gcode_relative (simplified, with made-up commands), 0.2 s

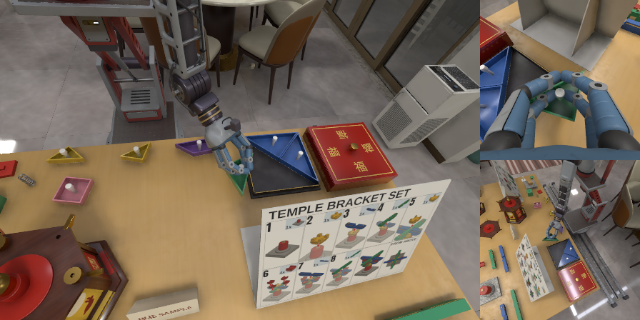R 666 406 111, 62 47 -63, 61 -80 1, 0, tips 18 -5 146, 18 8 146, -18 11 147, -18 -12 147. Base. Camera 955 274 623, -51 21 -83, 21 97 11

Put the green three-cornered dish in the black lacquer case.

G91 G1 X-0.2 Y8.7 Z-0.5 A0.3 B0.4 C7.9 S0.5
